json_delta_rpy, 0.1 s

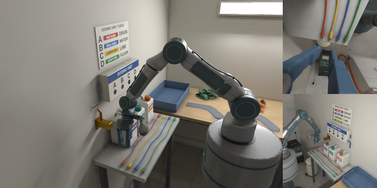R 569 190 961, -8 27 -96, -99 6 10, 28. Base. Camera 82 971 1712, 41 -81 -43, -90 -44 -1

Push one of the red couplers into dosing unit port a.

{"arm": {"position": {"x": 0.6, "y": 0.9, "z": -17.0}, "rotation": {"roll": 0.0, "pitch": -0.2, "yaw": 0.8}}}
